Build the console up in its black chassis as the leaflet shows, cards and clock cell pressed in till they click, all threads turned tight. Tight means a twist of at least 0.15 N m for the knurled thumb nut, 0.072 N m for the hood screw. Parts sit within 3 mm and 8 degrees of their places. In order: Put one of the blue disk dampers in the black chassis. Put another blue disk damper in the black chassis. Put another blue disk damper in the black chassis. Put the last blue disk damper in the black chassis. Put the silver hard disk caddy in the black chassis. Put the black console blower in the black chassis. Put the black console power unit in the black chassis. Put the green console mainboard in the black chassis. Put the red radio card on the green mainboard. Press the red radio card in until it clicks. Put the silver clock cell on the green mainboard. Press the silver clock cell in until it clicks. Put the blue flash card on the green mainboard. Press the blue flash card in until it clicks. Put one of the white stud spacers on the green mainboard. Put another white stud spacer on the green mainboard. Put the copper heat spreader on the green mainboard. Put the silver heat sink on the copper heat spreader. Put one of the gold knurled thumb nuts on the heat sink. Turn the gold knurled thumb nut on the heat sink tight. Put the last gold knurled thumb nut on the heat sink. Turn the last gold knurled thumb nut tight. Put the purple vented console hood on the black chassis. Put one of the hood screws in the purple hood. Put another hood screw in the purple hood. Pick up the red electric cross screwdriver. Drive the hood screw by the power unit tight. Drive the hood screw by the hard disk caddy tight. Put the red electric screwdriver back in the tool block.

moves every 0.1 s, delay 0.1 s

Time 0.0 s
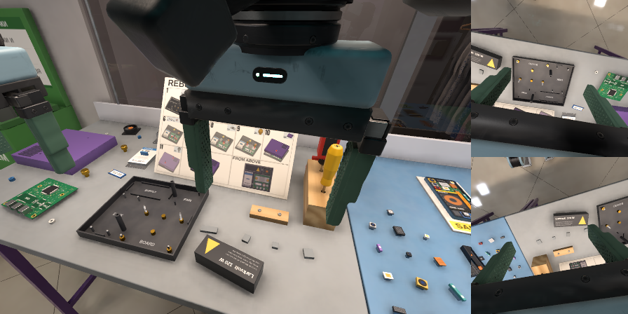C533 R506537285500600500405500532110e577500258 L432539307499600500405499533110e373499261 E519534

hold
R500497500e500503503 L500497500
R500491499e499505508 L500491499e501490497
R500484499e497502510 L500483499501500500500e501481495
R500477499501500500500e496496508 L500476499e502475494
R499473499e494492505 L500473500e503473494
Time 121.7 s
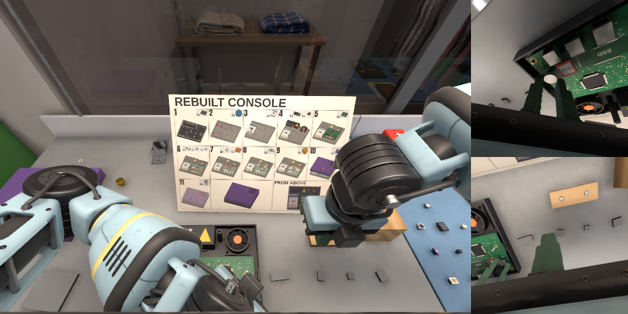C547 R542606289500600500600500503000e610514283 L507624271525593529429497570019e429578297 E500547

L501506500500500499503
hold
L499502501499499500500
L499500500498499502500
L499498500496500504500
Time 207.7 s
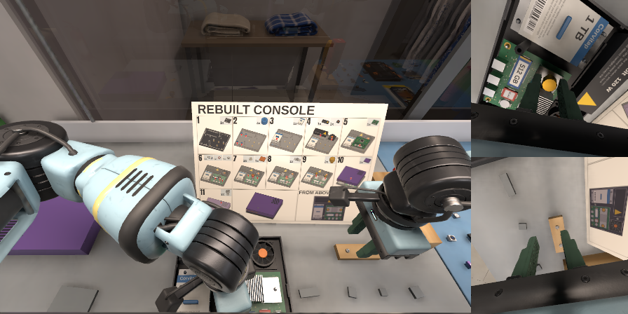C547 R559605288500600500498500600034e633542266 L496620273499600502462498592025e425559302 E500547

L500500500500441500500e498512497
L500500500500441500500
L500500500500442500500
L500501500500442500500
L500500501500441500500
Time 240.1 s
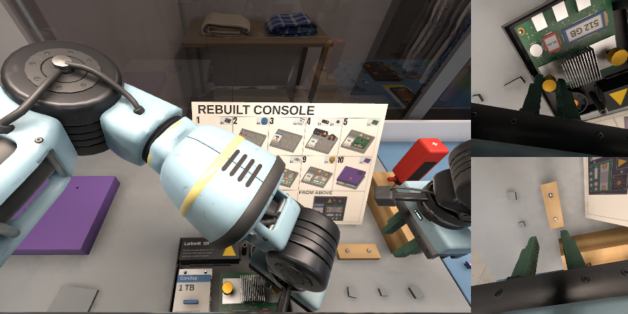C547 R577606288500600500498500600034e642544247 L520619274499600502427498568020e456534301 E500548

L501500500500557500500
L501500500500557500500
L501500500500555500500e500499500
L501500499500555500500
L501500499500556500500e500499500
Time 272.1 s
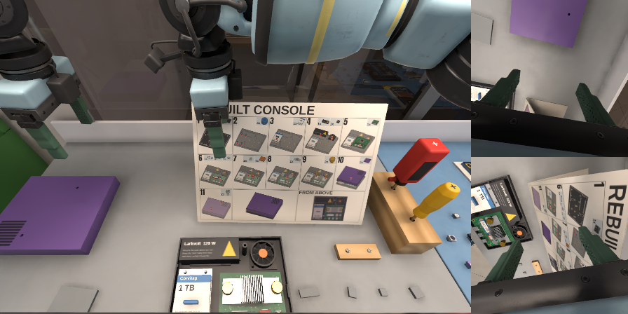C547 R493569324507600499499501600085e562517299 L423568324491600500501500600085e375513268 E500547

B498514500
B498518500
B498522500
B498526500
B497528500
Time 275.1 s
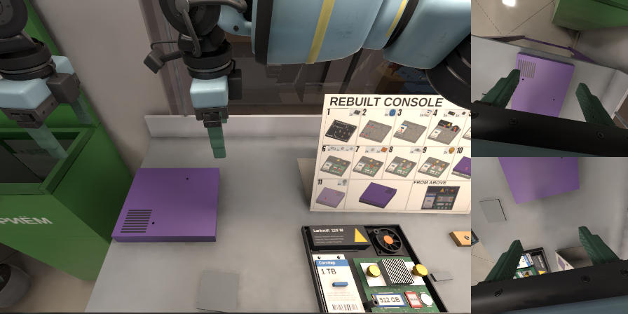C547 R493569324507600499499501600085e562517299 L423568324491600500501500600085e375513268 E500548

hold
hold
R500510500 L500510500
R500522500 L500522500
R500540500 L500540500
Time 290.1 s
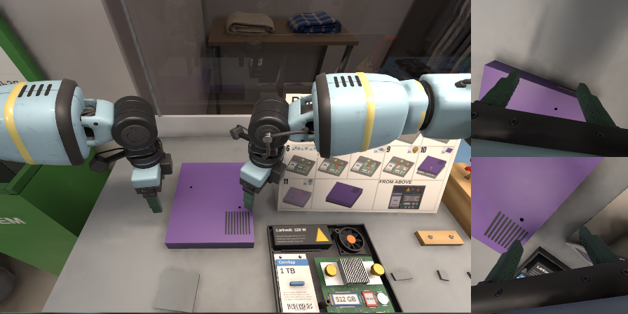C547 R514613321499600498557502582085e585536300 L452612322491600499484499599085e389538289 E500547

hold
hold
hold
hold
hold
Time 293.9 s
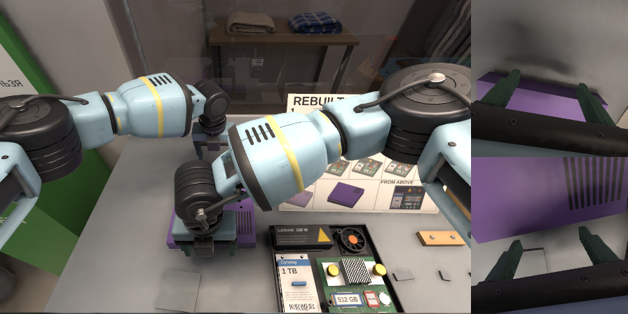C547 R486623289500600493600500501085e558541304 L485623360498600507600502500085e431551304 E500548

R500508505 L501508494
R500503506 L500502494
R500501506 L499501494e497496500
R500500506
L501501495
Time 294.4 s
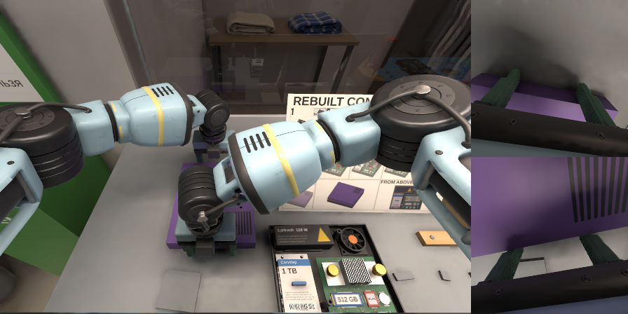C547 R486628291500600492600500501085e557544304 L485627358498600508600502500085e430553304 E500548

hold
L502501494
R501499506 L502500494
R501494506 L502494494
R500486507 L501487495
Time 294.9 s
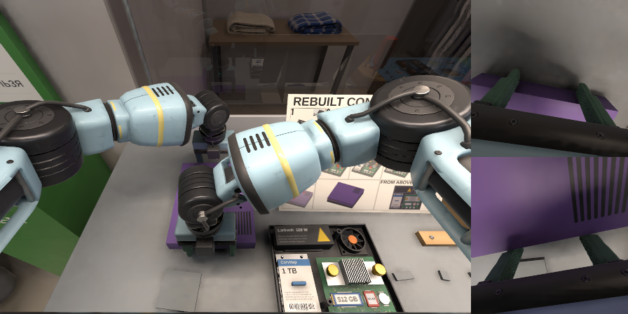C547 R486628291500600491600500501085e557544304 L485627358498600508600502500085e430552304 E500547

R500477507 L501480495
R500473506e506480500 L501475494
R501471506 L502472494
R501471506 L502473495
R501474507 L502477495e498484499
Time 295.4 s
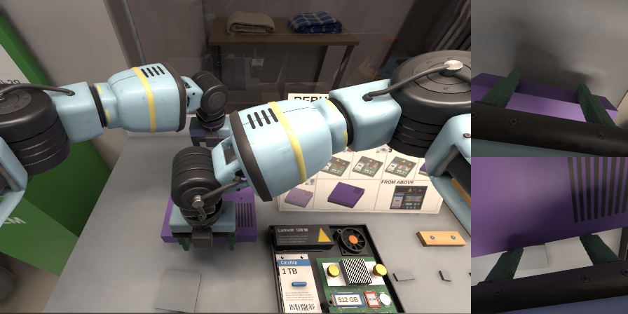C547 R486615290500600492600500501085e559537303 L485614358498600509600502500085e428546304 E500548

R500481507 L501484495
R500489506 L501491495
hold
hold
hold
B496499500
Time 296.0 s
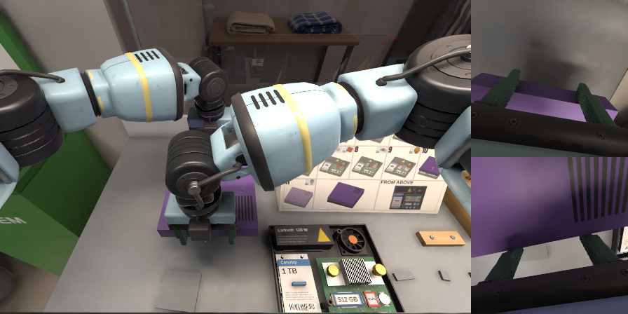C547 R486609291500600492600500501085e560533303 L485608358498600508600502500085e428542304 E500547

B484495500
B470489500
B459485500
B456484500
R501498505 B462486500
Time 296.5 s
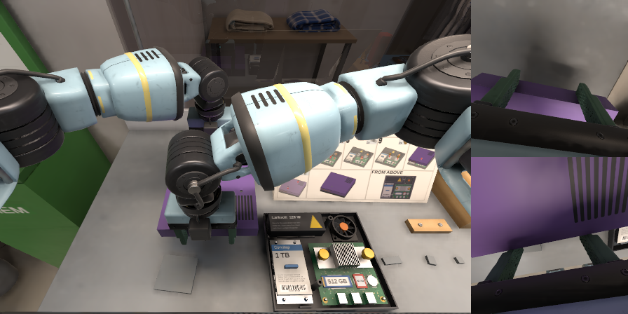C547 R486609291500600491600500501085e560533302 L485609358498600508600502500085e428542303 E500548

B477491500
L500503499
hold
hold
hold
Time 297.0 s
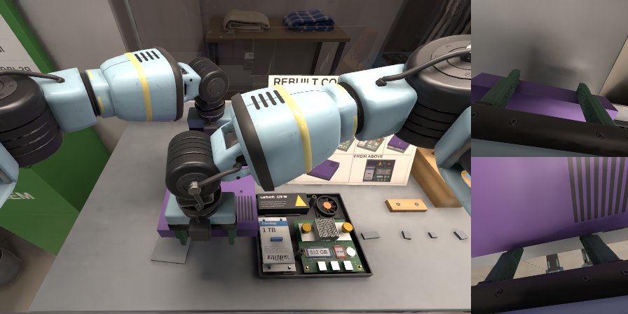C547 R486609291500600492600500501085e560533303 L485608358498600509600502500085e427542304 E500547

hold
hold
hold
hold
hold
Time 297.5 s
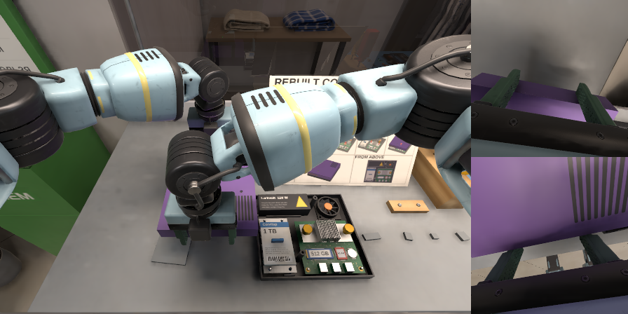C547 R486609291500600491600500501085e560533303 L485608358498600508600502500085e427542304 E500547

hold
R513498504501495501500 L503500492499495500500
R527498502501489501500 L503501489499489500500
R537498501502485501500 L505500485499485500500
R541498501502483500500 L506500483498484500500
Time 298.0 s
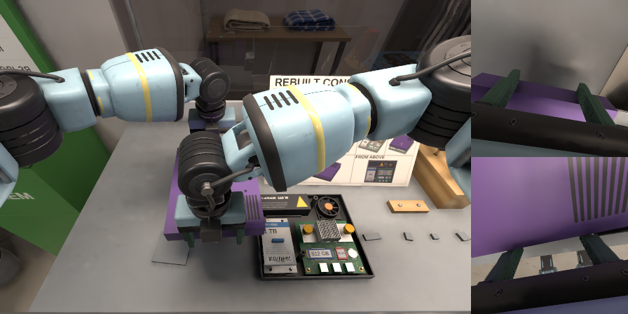C547 R492609290501600491600500510085e565533303 L485608357497600509600502508086e428542304 E500547

R542498502501482500500 L506500481498483499500
R542498503501482501500 L507500479499482499500
R541498504501482501500e541494489 L508500478499482499500
R540498505501482501500 L509500477499483499500
R539497507501482500500 L510500476499483499500
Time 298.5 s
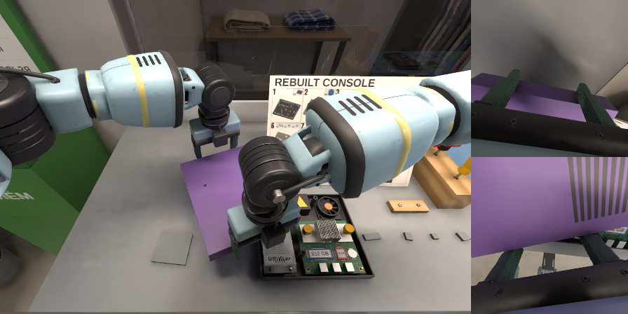C547 R512609288503600492592500539085e586531299 L486608351495600508593502538086e426541303 E500548

R538498508501482500500 L511500475498482499500e500495500
R537498509501482501500 L512499473498482499500e501493500
R536498509501482501500 L513499472499483499500
R535497510502482501500 L515499471499483499500
R534498511501482501500e530499478 L516499471499482499500
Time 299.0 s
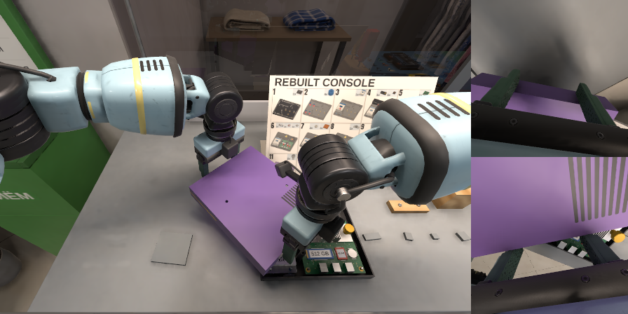C547 R536609290506600494571501570085e607531290 L489609339492599506572501569086e425538303 E500548

R532498511501482501500e529498477 L517499470499482499500
R530497512501482501500e527500477 L518498470500482498500
R529497512501482501500e522500478 L519498469500482498500
R528498512501482501500 L521499468499482498500
R526498513501482501500 L522498469499482498500
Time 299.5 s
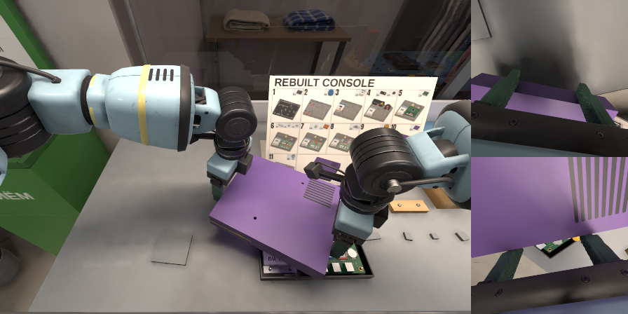C547 R555609295507600496543500590085e623531278 L495609325491599505545500589086e428537303 E500548

R525498513500482501500 L524498468500482499500
R523498513500482501500 L525498468500482499500
R522498513501482501500 L526498469500483498500
R518498511501484501500 L525498472500485498500e520497500
R513498509500487500500 L522498477500488498500e519496500
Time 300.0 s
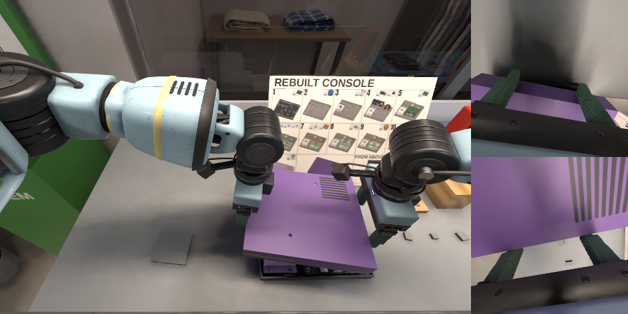C547 R571609301507600499510500599085e632534266 L505609310490599502512499599086e435537304 E500547

R505499506500493500500 L516498486500493498500
hold
R495502501 L506501499
R494506500 L506506499
R495505500
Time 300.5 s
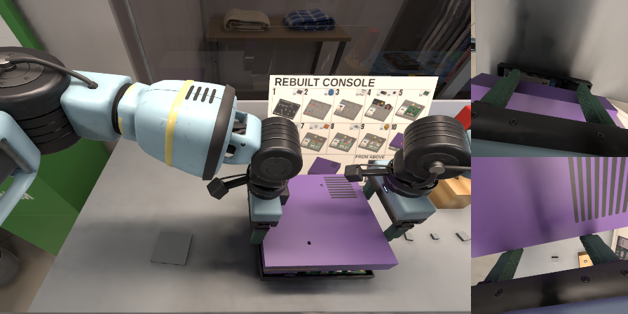C547 R576610303508600500498500600085e634535263 L509609304490599502499498600086e440536304 E500548

hold
hold
hold
R494507501500500501500e497499505 L506508499
R495517501e496502507 L506517498
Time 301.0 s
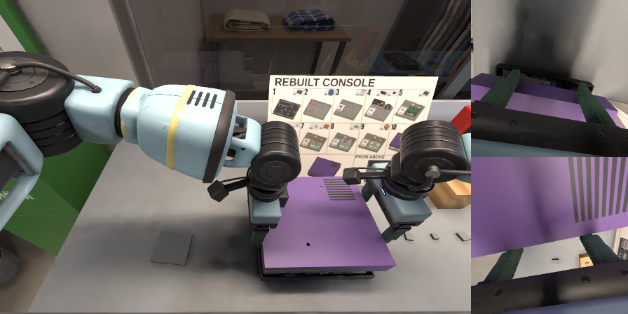C547 R576612303508600500498500600085e634535263 L509611304490600501499498600086e440537304 E500548

R495521501 L507521498500500499500
R495520501 L507519499
R495514500 L506513499500501498500
R494508499 L506508499
R494503500 L506503500
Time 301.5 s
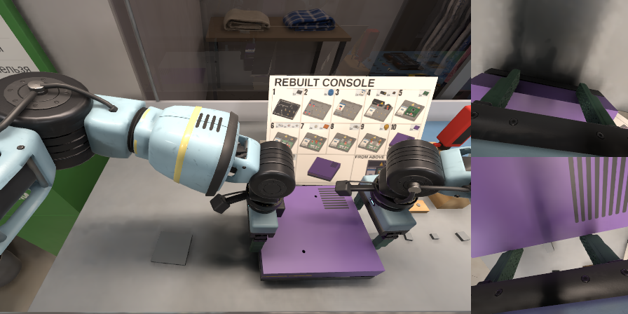C547 R576622303508600500498501600085e633538266 L509621304490600501499499600086e441543304 E500548

hold
L506500499500501499500
hold
R495499500
R497499500 L504500499
R500499500 L501500499
R503499500 L498500499
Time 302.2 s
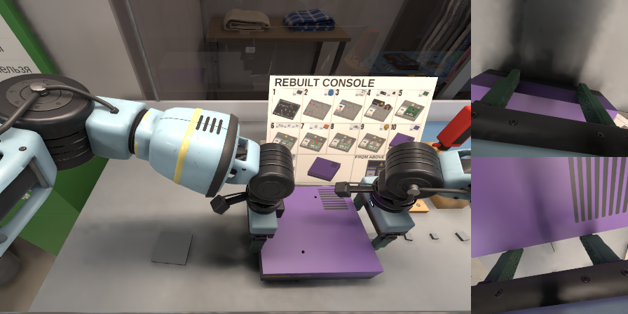C547 R576622303508600500498500600085e633539266 L510622304490600502499498600086e441544304 E500547

R505499500 L495499499
hold
hold
hold
R500492500 L500491501
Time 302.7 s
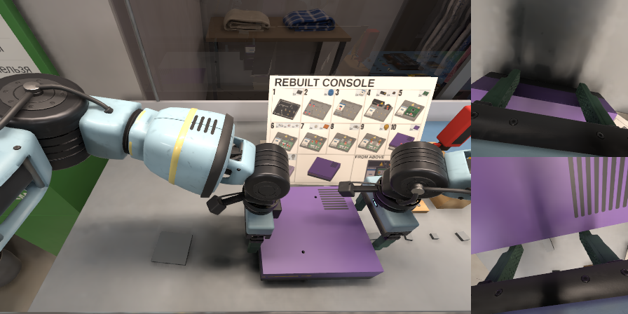C547 R577622303507600500498500600085e634539264 L508622304491600502500498600085e440544304 E500547

R500483500 L499479500
R501473500 L496464500e492477499
R503469501500500500491 L491456499500500499500e485473498
R513476505500500501500e507491486 L475464500500500498500e468477496
R525488510500501501483 L458480500500500498500
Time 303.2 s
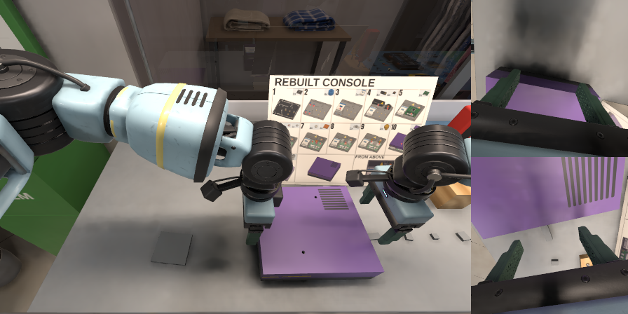C547 R578612304507600500498500600078e635536261 L506608304492600502500498600085e436535304 E500548

R538496515500501502500 L446492500499500497500
R547500519500500502484 L442498499499500497500
R551500520500500502500 L450501499500500497500e446500482
R551500519500500502484 L462502500
R551502520500500502500 L479506500
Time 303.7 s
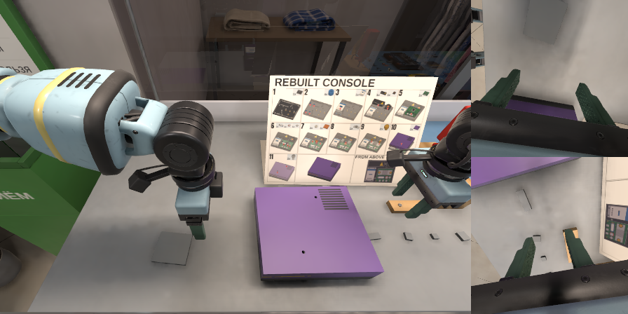C547 R596609311504600500499500600046e641538250 L482602304497600501500499600085e406532297 E500548

R549506519500501502492 L493511500
R539516516 L499508500
R527526511 L500503500500500500500
R513526505500500500500e498502506
R504520502
